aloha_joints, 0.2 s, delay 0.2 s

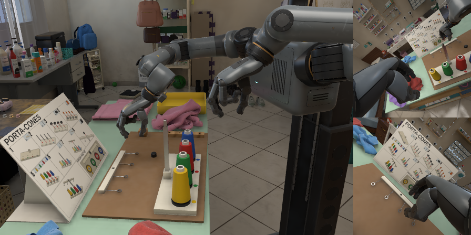R joints 60 61 -57 107 -135 80 -106, 574 -139 155, 3 -1 -100, 97 -25 3, 36, tips 17 21 123, 26 73 125, 6 73 125, -13 41 66. L joints 90 123 -71 139 -76 58 -154, 390 218 341, 0 0 -100, -97 24 0, 34, tips 17 -21 124, 26 -72 124, 6 -73 125, -13 -40 66. Torso joints 666. Camera 749 888 623, -29 -88 -37, -95 32 -3
[1.562, 2.155, -1.233, 2.421, -1.334, 1.017, -2.690, 0.36, 0.017, -0.021, 0.124, 0.026, -0.072, 0.124, 0.006, -0.073, 0.125, -0.013, -0.040, 0.066, 1.046, 1.061, -1.003, 1.876, -2.359, 1.395, -1.853, 0.37, 0.017, 0.021, 0.123, 0.026, 0.073, 0.125, 0.006, 0.073, 0.125, -0.013, 0.041, 0.066, 0.666]

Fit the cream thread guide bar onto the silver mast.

[1.563, 2.155, -1.232, 2.421, -1.334, 1.017, -2.690, 0.36, 0.017, -0.021, 0.124, 0.026, -0.072, 0.124, 0.006, -0.073, 0.125, -0.013, -0.041, 0.066, 1.037, 0.865, -1.061, 1.505, -2.446, 1.295, -1.836, 0.37, 0.017, 0.021, 0.123, 0.026, 0.073, 0.125, 0.006, 0.073, 0.125, -0.013, 0.040, 0.066, 0.666]
